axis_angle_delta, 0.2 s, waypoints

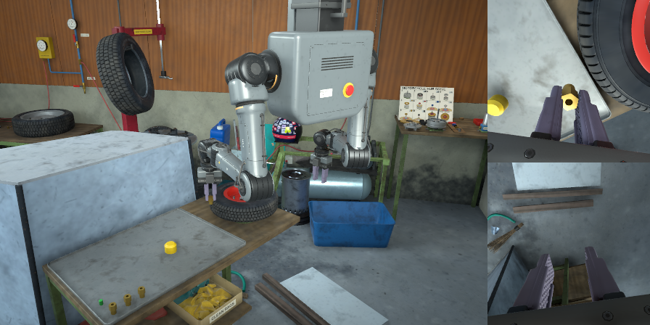R 299 -340 112, 1 0 -100, -98 -18 -1, 40. L 314 243 163, 0 0 -100, -46 -89 0, 19. Base. Camera -940 876 837, 79 -50 -35, -54 -84 -1

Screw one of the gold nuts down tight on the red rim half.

right position: 0.0 0.0 0.0
left position: 0.5 -5.3 0.4; rotation: -0.14 0.04 0.99 2.0; gripper: 0.0
base: 0.0 0.0 0.0
